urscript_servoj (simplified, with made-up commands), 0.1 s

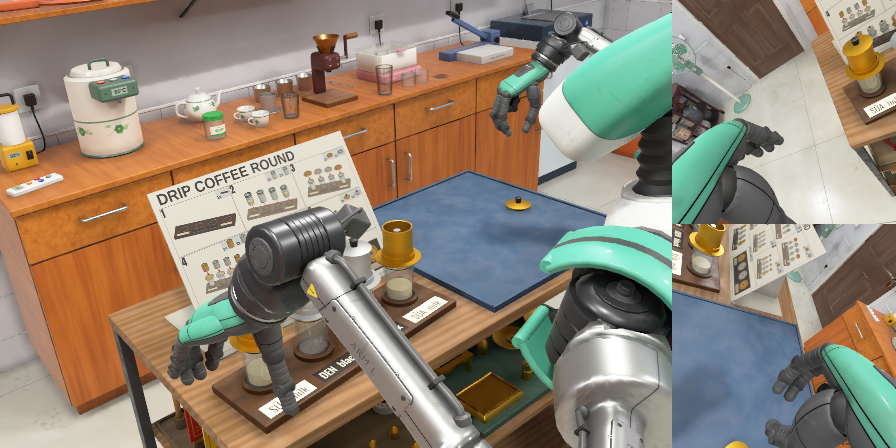R joints 95 87 -61 80 114 -88 -46, 464 -499 218, 1 1 -100, 72 69 1, 26, tips 14 26 124, 24 67 125, 6 67 125, -10 41 66, -22 39 60. L joints 114 114 -69 124 98 -85 11, 349 447 243, 0 0 -100, -100 1 0, 96, tips 15 12 123, 21 -106 124, 4 -106 125, -13 -107 122, -28 -104 102. Torso joints 200. Base. Camera -84 818 685, 56 -70 -43, -80 -60 -7
right: servoj([1.6651, 1.5228, -1.0724, 1.3971, 1.9924, -1.5376, -0.8069])
right: rq_move(186)
right: set_thumb([0.014, 0.026, 0.124])
right: set_index([0.024, 0.067, 0.125])
right: set_middle([0.006, 0.067, 0.125])
right: set_ring([-0.010, 0.041, 0.066])
right: set_little([-0.022, 0.039, 0.060])
left: servoj([1.9920, 1.9882, -1.1981, 2.1642, 1.7089, -1.4757, 0.1931])
left: rq_move(0)
left: set_thumb([0.015, 0.012, 0.123])
left: set_index([0.021, -0.106, 0.124])
left: set_middle([0.004, -0.106, 0.125])
left: set_ring([-0.013, -0.107, 0.122])
left: set_little([-0.028, -0.104, 0.102])
set_torso([0.200])
set_base([0.000, 0.000, 0.0000])

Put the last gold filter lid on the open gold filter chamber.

right: servoj([1.6200, 1.4859, -1.0835, 1.2424, 1.9828, -1.5348, -0.9456])
right: set_thumb([0.015, 0.027, 0.124])
right: set_little([-0.021, 0.039, 0.060])
